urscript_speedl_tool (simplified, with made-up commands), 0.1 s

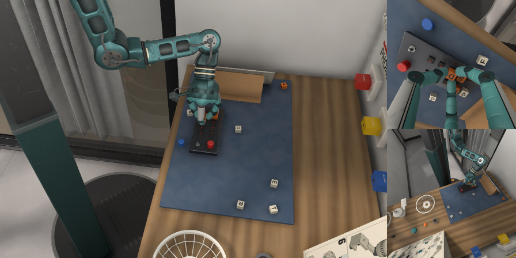R 23 876 823, 0 100 0, 16 0 99, 17, tips 0 -16 152, 15 9 152, -15 9 152. Base. Camera 932, -1 75 66, 100 1 0

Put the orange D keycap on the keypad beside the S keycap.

speedl(in_tool([-0.008, -0.002, 0.029, 0.00, 0.00, 0.00]), a=5)
rq_move(251)
set_thumb([0.000, 0.000, 0.000])
set_index([0.000, 0.000, 0.000])
set_middle([0.009, 0.005, -0.001])
set_base([0.000, 0.000, 0.00])
